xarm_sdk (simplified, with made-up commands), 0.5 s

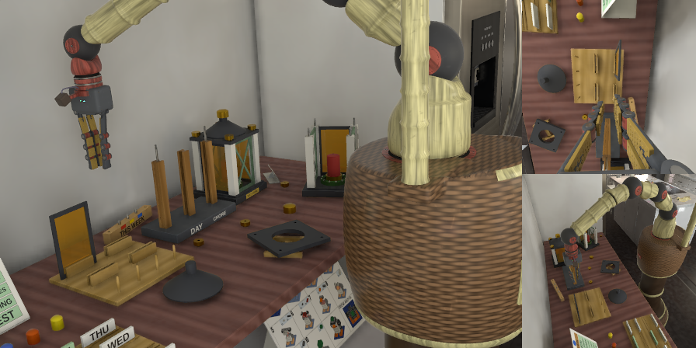R 759 250 272, 0 -1 -100, 99 10 0, 19. Base. Camera -476 1175 697, 60 -74 -31, -79 -61 -7
arm.set_servo_cartesian([759.0, 250.3, 271.6, -179.8, 0.5, 96.0])
arm.set_gripper_position(122)
base.move(0.0, 0.0, 0.0)

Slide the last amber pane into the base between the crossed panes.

arm.set_servo_cartesian([779.5, 343.0, 224.9, -180.2, 0.0, 93.0])
base.move(0.1, 0.1, 0.0)
